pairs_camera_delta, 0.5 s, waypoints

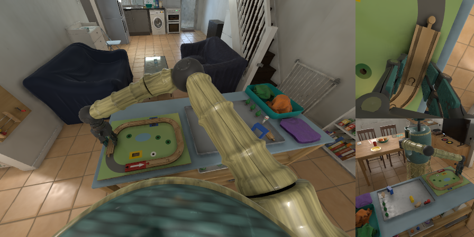R -407 139 723, 0 68 73, -98 13 -13, 39. Base. Camera 661, 0 -68 -74

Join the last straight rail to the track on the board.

position x=+0 y=+0 z=+1 rotation rx=+0.1 ry=-0.4 rz=+0.4 grip=+17 | base forward=+0 left=+0 turn_left=+0.0
